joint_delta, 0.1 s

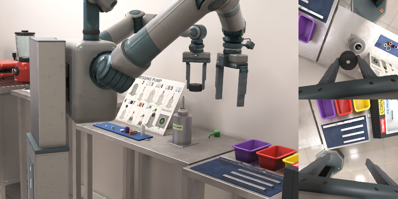R joints -27 135 33 121 -56 69 -133, 479 -313 318, 0 0 -100, 0 -100 0, 128. L joints 118 34 -113 97 -68 80 111, 622 185 279, 1 -1 -100, -81 59 -1, 60. Torso joints 699. Base. Camera -384 -1582 602, 39 90 -19, 92 -39 3

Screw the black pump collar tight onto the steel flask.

R499501500499500500500500 L552534487577526506685490 B500500500
